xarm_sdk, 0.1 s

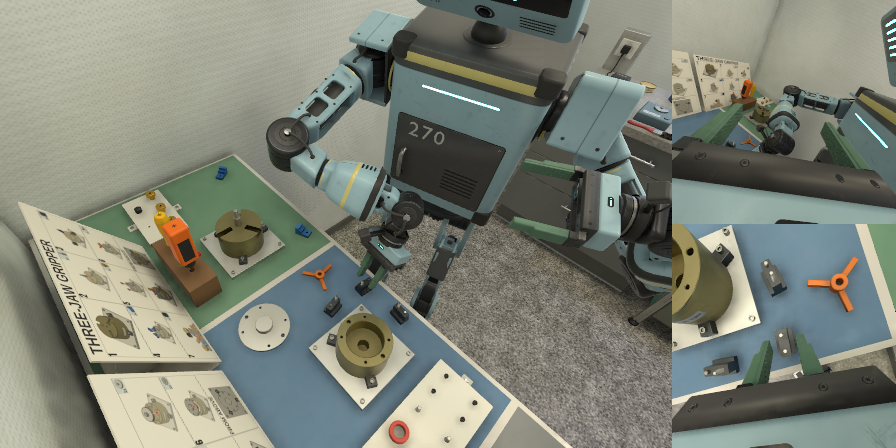R 375 -27 47, 41 -14 -90, -34 -94 -1, 34. L 340 187 418, 16 -98 -7, -96 -17 23, 110. Base. Camera 854 134 771, -60 -33 -73, -53 84 5
right.set_servo_cartesian([375.3, -26.9, 47.2, -179.6, -25.5, -20.3])
right.set_gripper_position(262)
left.set_servo_cartesian([339.7, 186.9, 418.3, 106.2, -75.9, -6.6])
left.set_gripper_position(850)
base.move(0.0, 0.0, 0.0)

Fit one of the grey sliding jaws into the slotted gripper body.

right.set_servo_cartesian([378.2, -27.3, 37.2, -179.3, -25.7, -20.5])
left.set_servo_cartesian([339.5, 187.2, 418.7, 106.2, -75.9, -6.6])
base.move(-0.1, -0.2, 0.0)
